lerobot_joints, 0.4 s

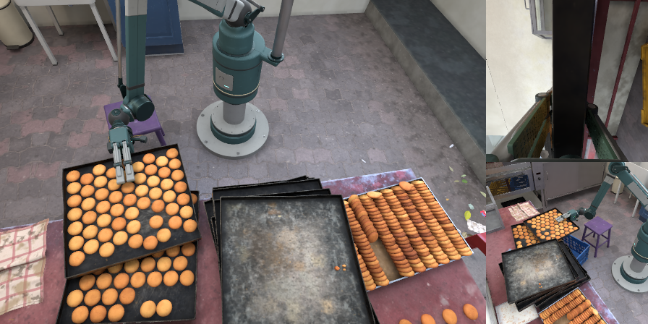R joints 7 53 162 90 59 0, 950 148 38, 61 79 0, 1 0 -100, 37. Torso joints 13. Camera 1141 712 991, -46 -23 -86, -56 83 7
{"j1.pos": 7.1, "j2.pos": 52.9, "j3.pos": 162.1, "j4.pos": 90.2, "j5.pos": 59.4, "j6.pos": -0.5, "grip.pos": 23, "t1.pos": 12.7}

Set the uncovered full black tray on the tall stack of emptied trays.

{"j1.pos": 7.1, "j2.pos": 53.2, "j3.pos": 162.3, "j4.pos": 90.9, "j5.pos": 59.4, "j6.pos": -0.6, "grip.pos": 15, "t1.pos": 12.7}
